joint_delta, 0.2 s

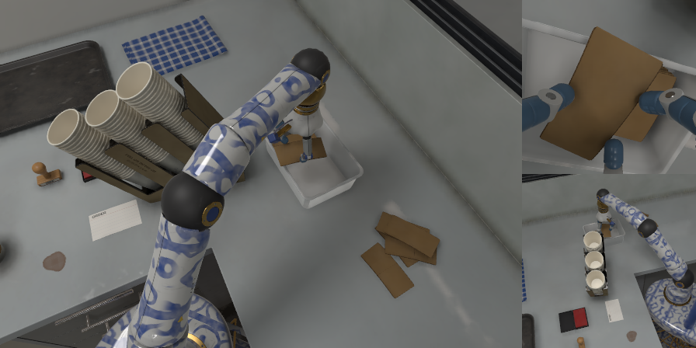R joints 0 39 -23 55 17 87 -52, 618 -100 127, 4 3 -100, 83 55 5, 58, tips 0 -41 146, 28 21 145, -28 21 145. Torso joints 461. Base. Camera 114 -208 831, 48 20 -86, 35 -94 -3

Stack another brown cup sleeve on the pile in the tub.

R505554530399505529433485t500510498i496494498m504493498 B500500500
